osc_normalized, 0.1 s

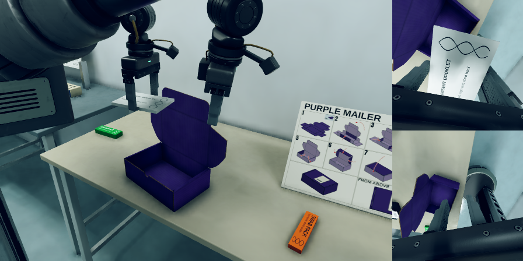R 388 -294 347, 0 18 -98, -71 -69 -13, 34. L 330 -54 316, 0 1 -100, -83 -56 0, 99. Base. Camera 65 -697 567, 50 74 -45, 83 -56 2

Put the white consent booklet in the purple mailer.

[0.000, 0.000, 0.000, 0.000, 0.000, 0.000, 0.39, 0.040, -0.015, -0.158, -0.001, 0.002, -0.086, -0.63, 0.000, 0.000, 0.000]
